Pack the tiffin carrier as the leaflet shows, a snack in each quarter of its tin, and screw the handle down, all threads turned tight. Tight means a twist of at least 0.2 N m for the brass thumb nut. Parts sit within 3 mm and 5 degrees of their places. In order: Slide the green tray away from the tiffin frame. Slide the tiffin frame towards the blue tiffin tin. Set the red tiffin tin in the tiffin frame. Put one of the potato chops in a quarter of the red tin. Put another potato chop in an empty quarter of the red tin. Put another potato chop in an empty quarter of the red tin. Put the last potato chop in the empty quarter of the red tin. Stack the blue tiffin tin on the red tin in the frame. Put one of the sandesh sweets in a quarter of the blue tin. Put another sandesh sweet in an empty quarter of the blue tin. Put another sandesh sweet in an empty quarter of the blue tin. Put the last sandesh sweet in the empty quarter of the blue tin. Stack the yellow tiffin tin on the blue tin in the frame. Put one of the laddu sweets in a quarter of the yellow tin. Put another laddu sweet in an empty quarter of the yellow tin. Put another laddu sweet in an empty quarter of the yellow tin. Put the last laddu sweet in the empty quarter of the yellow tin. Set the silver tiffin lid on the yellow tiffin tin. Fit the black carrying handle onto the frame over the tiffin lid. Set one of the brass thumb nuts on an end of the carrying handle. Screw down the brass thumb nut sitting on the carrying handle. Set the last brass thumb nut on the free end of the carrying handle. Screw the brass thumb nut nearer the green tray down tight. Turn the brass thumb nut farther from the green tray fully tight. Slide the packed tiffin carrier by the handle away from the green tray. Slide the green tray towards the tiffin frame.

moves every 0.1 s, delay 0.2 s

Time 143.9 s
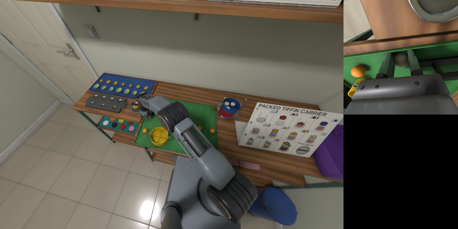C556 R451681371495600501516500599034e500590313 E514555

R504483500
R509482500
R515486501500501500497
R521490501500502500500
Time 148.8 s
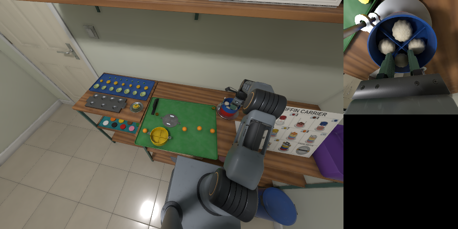C556 R612666384500600500565500576034e579576316 E514555

hold
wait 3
R500491500
R500479500
R499464499
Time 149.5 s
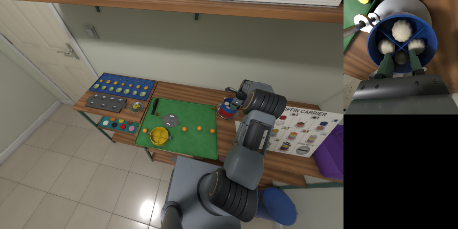C556 R611666384500600500565500576039e579576316 E514555

R497453498500501500497
R495446498
R494447497500501500500
R494458497500501501497
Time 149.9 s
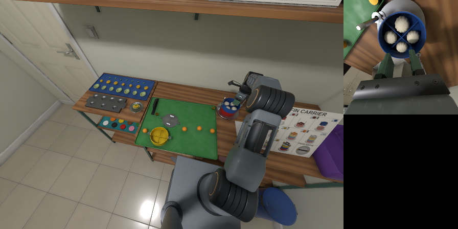C556 R611649383500600500566500575039e577569313 E514555

R491471496500502501500
R480485491499505500497
R467495486499507500500
R453504480500507500497
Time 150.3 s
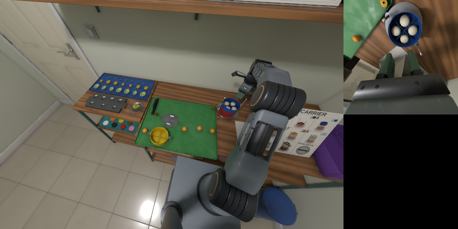C556 R607633382500600501568500574031e573561308 E514555

R445510476500508500500
R442514475500513500497
R441516475500518501500
R441518475500518501497
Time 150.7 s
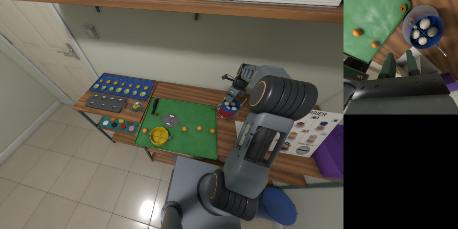C556 R587635373501600500576499565025e564550300 E514555

R441518475500515501500
R441517475500514501497
R442517475500514501500
R441517475500513501497
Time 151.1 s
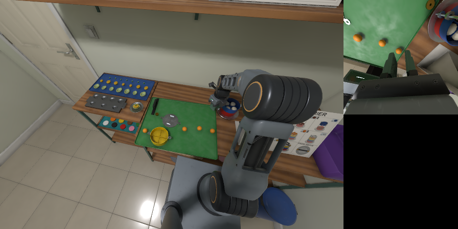C556 R562643362500600500590500544019e554543293 E514555

R441517475500513501500
R441517475500514501500
R440517475500514501500
R440517475499513501500
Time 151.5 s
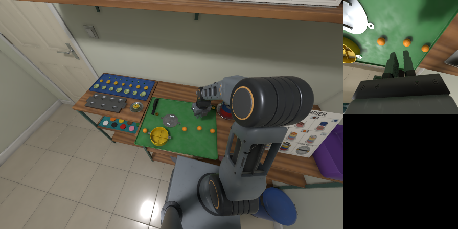C556 R537650350500600500597499525016e545541289 E514555

R440518475499513501500
R441517476500514501500
R440517476500514501500
R440517475500514501500
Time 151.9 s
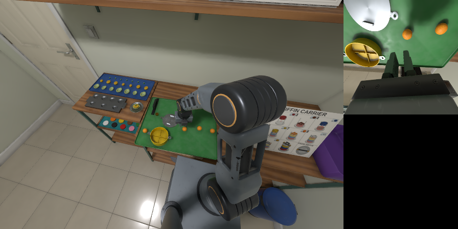C556 R512657339501600500600499505016e534541288 E514555

R442517476500513501500
R448515479499511501500
R456512483499510501500
R469509488500507501500
